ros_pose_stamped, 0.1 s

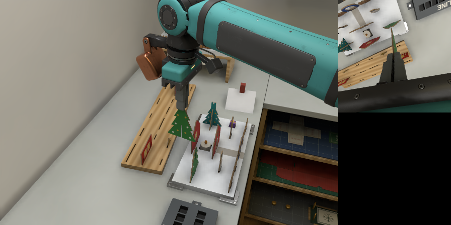R 423 33 1065, 0 0 -100, -36 93 0, 2. Camera -29 444 1497, 62 -51 -60, -64 -77 -1
pose: {position: {x: 0.4234, y: 0.0327, z: 1.0648}, orientation: {x: -0.182, y: 0.983, z: 0.001, w: 0.002}}
gripper: {position: 0.0023}

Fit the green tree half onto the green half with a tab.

pose: {position: {x: 0.3933, y: 0.0187, z: 1.0639}, orientation: {x: -0.254, y: 0.967, z: 0.001, w: 0.002}}
gripper: {position: 0.0003}
